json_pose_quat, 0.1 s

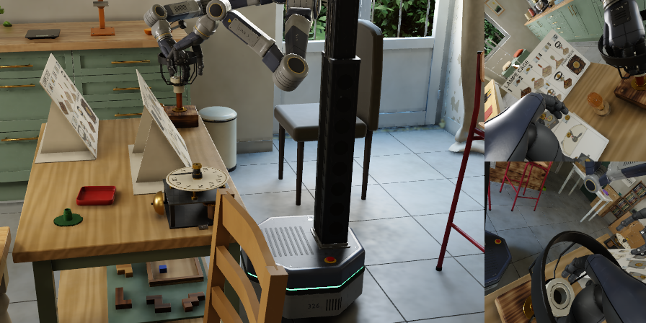R 505 39 981, -1 0 -100, -53 84 0, 64, tips 15 7 124, 23 86 125, 6 87 125, -10 40 66, -22 39 59. L 483 281 1061, 0 0 -100, -94 34 0, 74, tips 15 -2 125, 24 -91 126, 6 -91 126, -10 -40 66, -21 -39 59. Base. Camera 577 2427 1576, -12 -92 -36, -99 13 1
{"right": {"position": [0.505, 0.039, 0.981], "rotation": [0.004, 0.278, -0.960, 0.000], "gripper": 0.064, "thumb": [0.015, 0.007, 0.124], "index": [0.023, 0.086, 0.125], "middle": [0.006, 0.087, 0.125], "ring": [-0.010, 0.040, 0.066], "little": [-0.022, 0.039, 0.059]}, "left": {"position": [0.483, 0.281, 1.061], "rotation": [0.000, 0.573, -0.819, 0.001], "gripper": 0.074, "thumb": [0.015, -0.002, 0.125], "index": [0.024, -0.091, 0.126], "middle": [0.006, -0.091, 0.126], "ring": [-0.010, -0.040, 0.066], "little": [-0.021, -0.039, 0.059]}, "base": [0.000, 0.000, 0.000]}

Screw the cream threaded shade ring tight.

{"right": {"position": [0.506, 0.040, 0.982], "rotation": [0.000, 0.441, -0.898, 0.002], "gripper": 0.065, "index": [0.023, 0.087, 0.125], "little": [-0.021, 0.039, 0.059]}, "left": {"position": [0.483, 0.282, 1.061], "ring": [-0.010, -0.040, 0.067]}}
